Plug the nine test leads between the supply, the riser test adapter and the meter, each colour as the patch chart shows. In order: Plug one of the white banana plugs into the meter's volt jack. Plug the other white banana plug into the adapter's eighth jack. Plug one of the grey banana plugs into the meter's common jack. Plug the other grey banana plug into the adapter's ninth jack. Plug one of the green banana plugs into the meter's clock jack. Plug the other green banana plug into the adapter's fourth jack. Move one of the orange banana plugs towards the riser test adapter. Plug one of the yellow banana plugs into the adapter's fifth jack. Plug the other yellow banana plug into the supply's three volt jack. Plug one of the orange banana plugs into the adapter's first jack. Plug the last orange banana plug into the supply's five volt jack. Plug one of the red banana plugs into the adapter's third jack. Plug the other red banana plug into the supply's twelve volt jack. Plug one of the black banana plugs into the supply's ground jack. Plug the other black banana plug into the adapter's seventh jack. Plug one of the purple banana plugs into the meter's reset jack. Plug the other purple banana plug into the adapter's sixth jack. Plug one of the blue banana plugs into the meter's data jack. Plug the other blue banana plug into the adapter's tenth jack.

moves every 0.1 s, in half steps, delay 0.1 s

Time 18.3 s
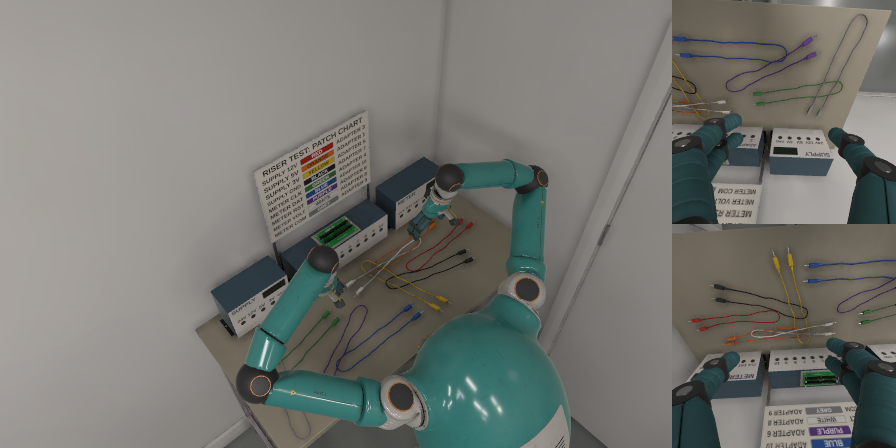C547 R544780499488598515421500439090t500444646i512550647m488550647e615754513 L466780439488598515421500439091t500557646i512449647m488449647e436755374

R503440467483500486500t500507500i500488500m500488500e474452477 L530440491483500486500t500492500i500511500m500511500e527454521
R501456476487500490500t500508500i500488500m500488500e480468484 L522454494487500490500t500491500i500511500m500511500e521468519
R500476487494500495500t500509500i500488500m500488500 L512476497t500491500i500512500m500512500
Rt500509500i500488500m500488500 L503494500t500491500i500512500m500512500
Rt500509500i500488500m500488500 L500500500t500491500i500512500m500512500
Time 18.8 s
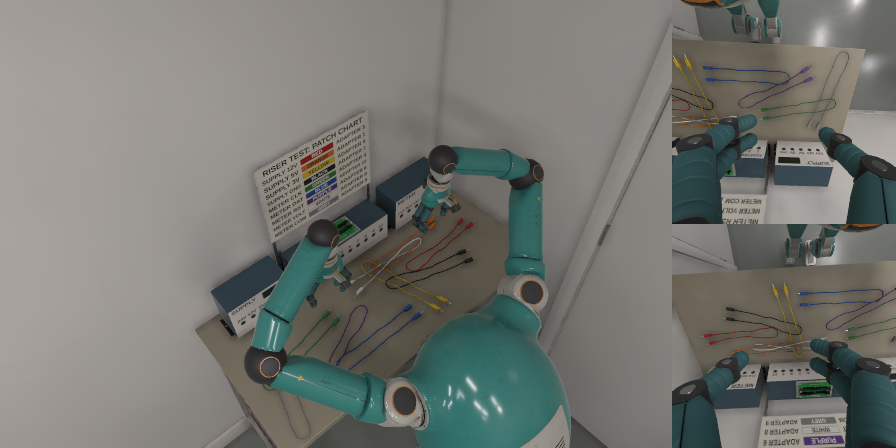C547 R545769494496600505421500439063t500454646i512534647m488534647e610747510 L472769437496600506421500439064t500546646i512465647m488465647e440747378

Rt500509500i500488500m500488500 Lt500492500i500513500m500513500
Rt500512500i500494500m500493500 Lt500489499i500511499m500511499
Rt500512500i500494500m500494500 Lt500488499i500506499m500506499
Rt500512500i500496500m500496500 Lt500488500i500504500m500504500
Rt500506500i500499500m500499500 Lt500488500
